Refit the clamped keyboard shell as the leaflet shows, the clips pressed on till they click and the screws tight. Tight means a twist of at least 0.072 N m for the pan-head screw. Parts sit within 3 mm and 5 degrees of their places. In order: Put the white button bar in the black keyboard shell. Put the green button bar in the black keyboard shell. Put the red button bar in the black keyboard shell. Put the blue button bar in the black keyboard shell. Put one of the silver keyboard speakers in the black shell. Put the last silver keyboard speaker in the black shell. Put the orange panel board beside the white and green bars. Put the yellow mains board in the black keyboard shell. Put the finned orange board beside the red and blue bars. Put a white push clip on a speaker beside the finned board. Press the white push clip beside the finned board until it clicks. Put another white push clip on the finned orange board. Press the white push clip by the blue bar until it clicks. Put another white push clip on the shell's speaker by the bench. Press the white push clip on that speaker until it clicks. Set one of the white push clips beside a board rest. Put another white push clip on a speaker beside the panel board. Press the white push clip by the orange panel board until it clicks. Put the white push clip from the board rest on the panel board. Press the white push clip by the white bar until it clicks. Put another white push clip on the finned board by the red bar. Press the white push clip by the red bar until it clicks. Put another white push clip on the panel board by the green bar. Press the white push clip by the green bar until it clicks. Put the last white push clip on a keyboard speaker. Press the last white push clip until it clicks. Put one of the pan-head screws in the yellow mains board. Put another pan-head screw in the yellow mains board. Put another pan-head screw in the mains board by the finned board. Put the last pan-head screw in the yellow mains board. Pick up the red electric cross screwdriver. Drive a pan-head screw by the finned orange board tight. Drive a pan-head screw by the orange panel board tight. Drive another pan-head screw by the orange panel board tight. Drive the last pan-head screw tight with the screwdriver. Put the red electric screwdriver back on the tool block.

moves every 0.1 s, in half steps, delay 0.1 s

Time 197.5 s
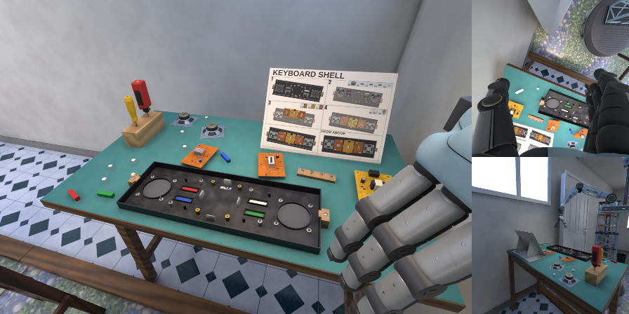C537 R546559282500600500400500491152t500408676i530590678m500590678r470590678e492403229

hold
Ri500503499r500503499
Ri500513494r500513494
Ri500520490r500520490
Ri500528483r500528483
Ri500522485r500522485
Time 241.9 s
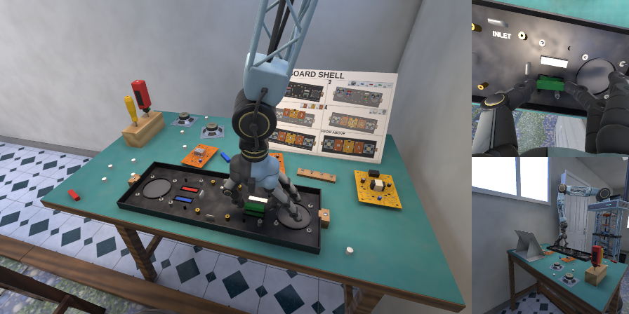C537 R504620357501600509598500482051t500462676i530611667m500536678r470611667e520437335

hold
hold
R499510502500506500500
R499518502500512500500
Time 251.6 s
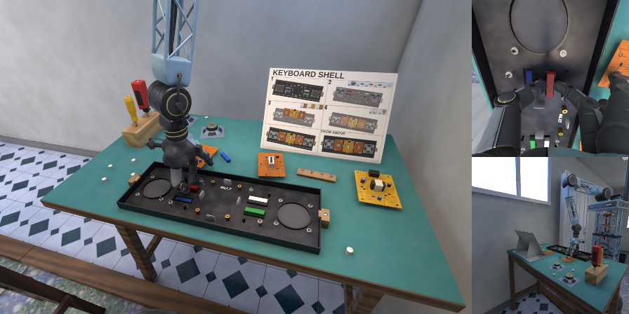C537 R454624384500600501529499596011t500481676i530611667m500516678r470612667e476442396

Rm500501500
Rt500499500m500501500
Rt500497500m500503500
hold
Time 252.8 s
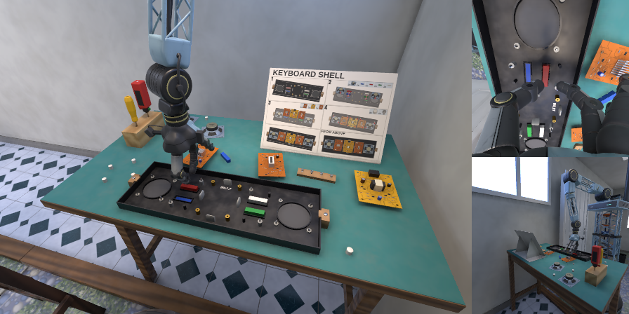C537 R458611388500600501521499598029t500473676i530623658m500525678r470623658e471426396

R546470567497466500500t500488500m500512500
R551482571498466499500t500488500m500512500
R551492571500466500500t500490500m500509500
R551500571500468500500
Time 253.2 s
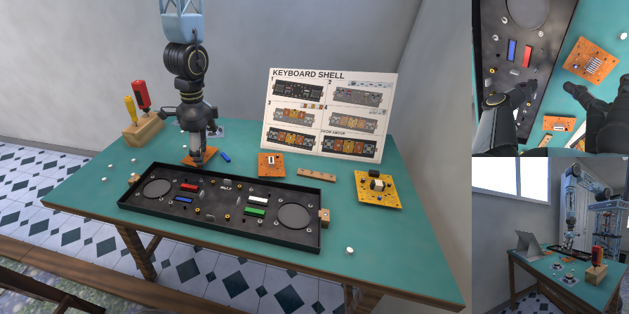C537 R468605403500600500496500600056t500460676i530624657m500539679r470624657e466421397

R549512569500468500500
R546526567501468498500
R540544559501472498500
R533554548501478498500
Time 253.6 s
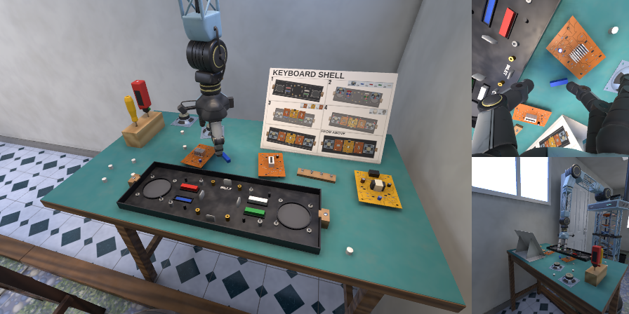C537 R478609418500600500471500596064t500455676i530624657m500542679r470624657e467428399

R520552527501486498500
R507542511
R499522502
R500506500
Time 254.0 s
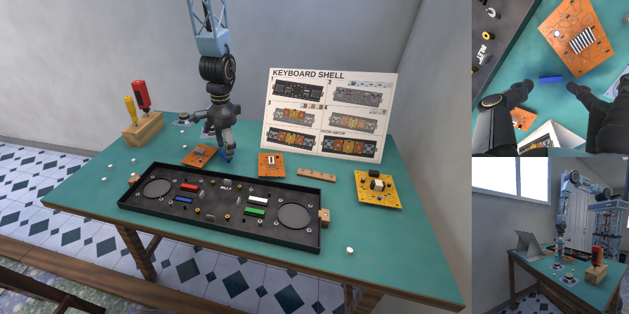C537 R482620423500600500463500593064t500455676i530624657m500542679r470624657e468438400

hold
hold
R498512499
R500522497500502500500
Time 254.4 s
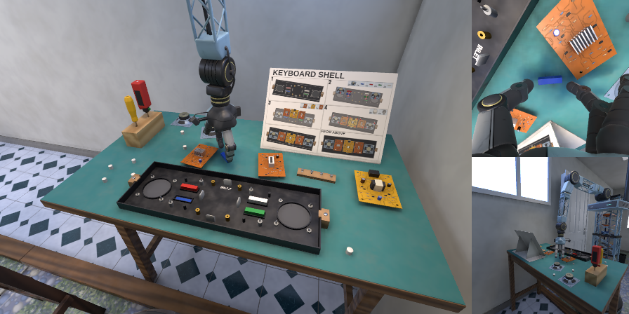C537 R482620423500600500464500593064t500455676i530624657m500542679r470624657e469439400

R501524498
R502520501t500502500m500498500
R500512500t500505500m500494500
R500506500
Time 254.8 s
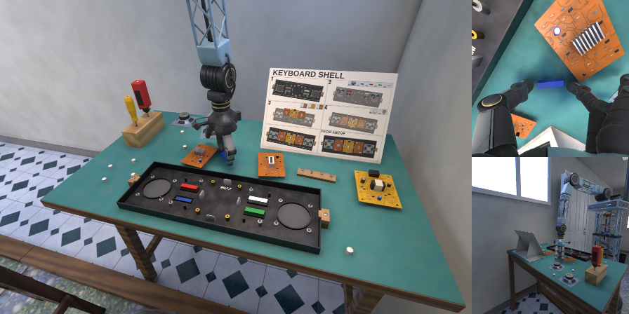C537 R482625423500600500464500593062t500456676i530624657m500541679r470624657e469443401

Rt500506500m500494500
Rt500506500m500494500
Rt500506500m500494500
Rt500502499m500496499
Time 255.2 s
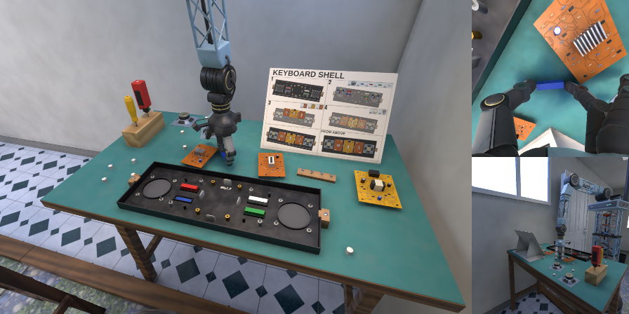C537 R482625423500600501464499593051t500462677i530624657m500537679r470624657e469443401

Rt500502499i500495505m500494498r500495505
Ri500493506r500493506
Rt500503499i500493506r500493506
hold
R500496500i500495504r500495504
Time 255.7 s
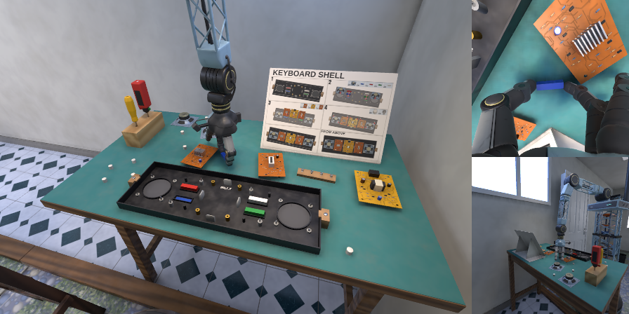C537 R482625423500600500464500593051t500461676i530618663m500535678r470618663e469443401

R498480499
R498460496
R490442484500494500500
R480434468499488502500
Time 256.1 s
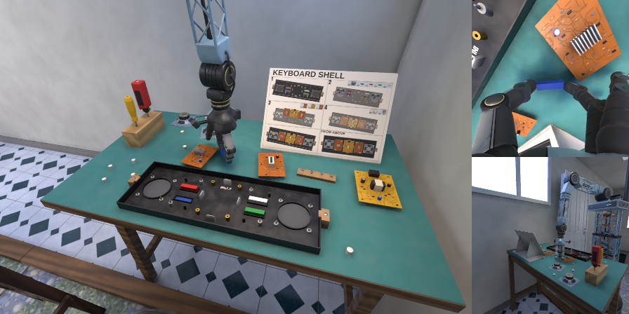C537 R481620422500600501464500593051t500461676i530614666m500535678r470614666e468435400

R470440449499478502500
R463450435500470500500
R458464429500468500500
R453476428499466502500
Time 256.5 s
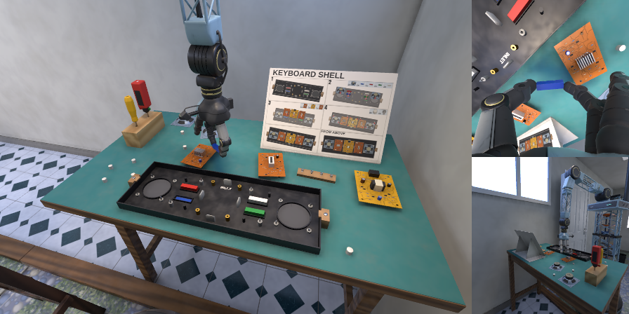C537 R474607410500600501447499585051t500461676i530614666m500535678r470614666e467422397

R453486425497466500500
R454492423498466499500
R453498425500466500500e480500512
R453504425499466502500e480510515
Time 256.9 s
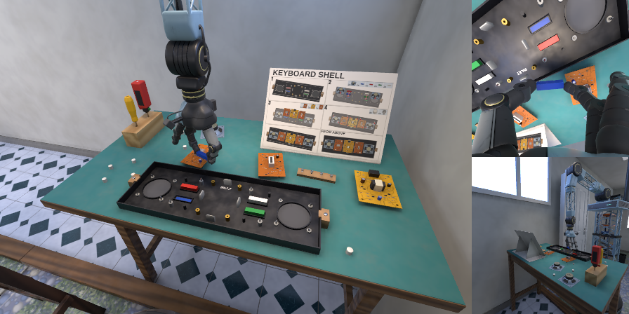C537 R464604394500600501427499568051t500461676i530614666m500535678r470614666e463419399

R455516426497466500500e472528524
R457530430497468500500e465546533
R462546440498476499500e466568534
R470556452500482500500e474574531
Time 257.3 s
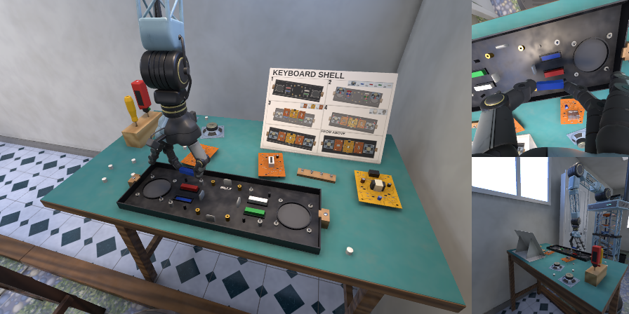C537 R454609378500600500412500548051t500461676i530614666m500535678r470614666e456429405

R485554472500490500500
R495542491
R498524499
hold
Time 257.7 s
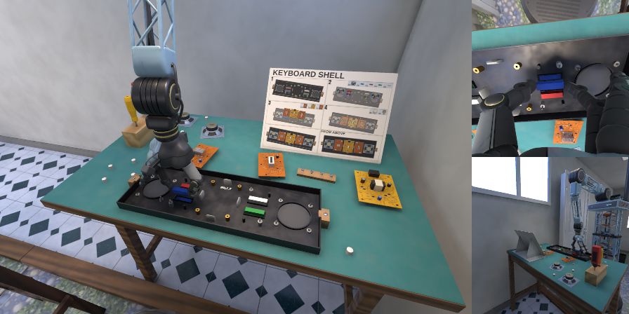C537 R451620373500600500410500543051t500461676i530614666m500535678r470614666e454440408

hold
hold
R500508500
R498518499500498500500
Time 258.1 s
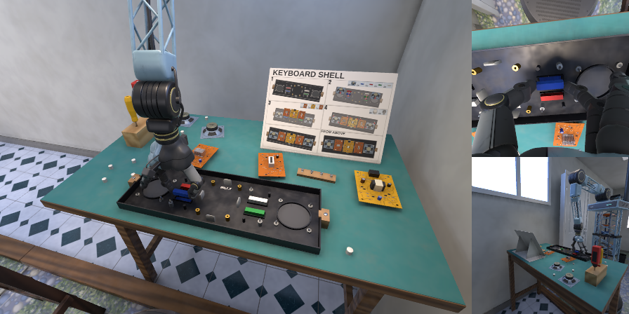C537 R451620373500600500410500543051t500461676i530614666m500535678r470614666e454441408

R498520499
R500518500t500502500m500497500
R501512498t500501500m500499500
Rt500499500m500501500
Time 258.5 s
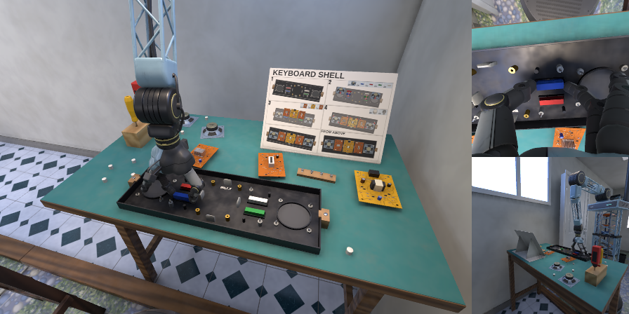C537 R451624373500600500409500542052t500461676i530614666m500536678r470614666e454445409

hold
Rt500499500
Rt500498500m500501500
Rt500497500m500502500
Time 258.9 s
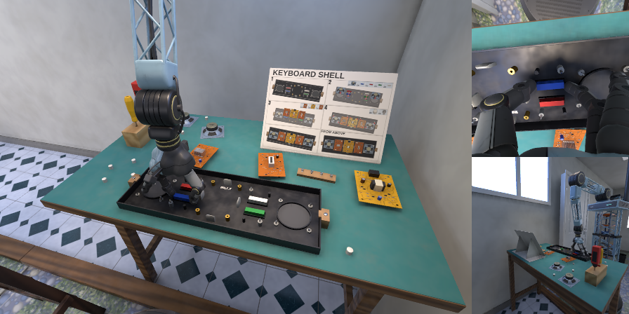C537 R451624373500600500409500542054t500460676i530614666m500537678r470614666e454445409

R500500500m500503500
Rt500499500m500502500
R500498500i500504497r500504497
R499480502i500507494r500507494
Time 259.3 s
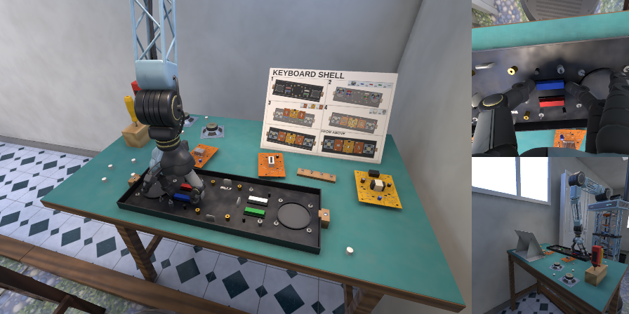C537 R451624373500600500409500542058t500458676i530614666m500539678r470614666e454445409

R499460507t500499500i500508493m500502500r500508493
R498452527i500507494r500507494
R495454553i500505496m500501500r500505496
R492462579500502500500
